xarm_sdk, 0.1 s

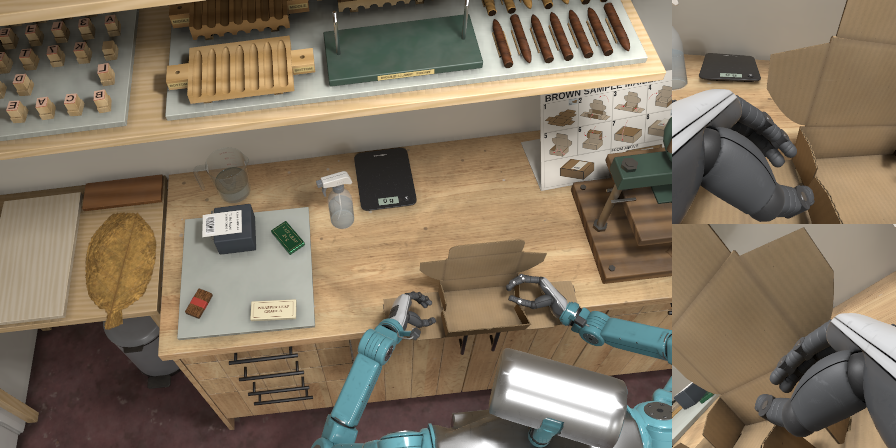R 497 -108 75, 8 99 -11, 99 -6 14, 16, tips 21 34 123, 21 65 125, 7 65 125. L 461 120 104, 10 -76 -64, -99 -11 -2, 32, tips 15 -23 124, 21 -69 126, 4 -70 125. Base. Camera -240 290 1676, 54 2 -84, -8 -99 -8
right.set_servo_cartesian([497.0, -108.4, 74.5, 127.0, -79.9, 138.9])
right.set_gripper_position(142)
right.move_thumb(21.2, 33.9, 122.9)
right.move_index(20.8, 64.8, 125.1)
right.move_middle(7.3, 65.2, 124.7)
left.set_servo_cartesian([460.8, 119.7, 104.2, -177.8, -49.9, -85.3])
left.set_gripper_position(281)
left.move_thumb(15.2, -22.6, 124.3)
left.move_index(20.9, -68.9, 125.5)
left.move_middle(3.9, -69.7, 125.2)
base.move(0.0, 0.0, 0.0)

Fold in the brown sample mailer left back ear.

right.set_servo_cartesian([494.8, -111.4, 56.8, 140.2, -81.9, 126.0])
right.set_gripper_position(194)
right.move_thumb(15.5, 28.2, 123.9)
right.move_index(20.8, 64.7, 125.1)
right.move_middle(3.8, 64.7, 124.7)
left.set_servo_cartesian([437.2, 86.4, 107.6, -179.0, -41.5, -88.6])
left.set_gripper_position(238)
left.move_thumb(15.3, -26.8, 123.8)
left.move_index(20.9, -66.4, 125.0)
left.move_middle(4.3, -67.9, 124.8)
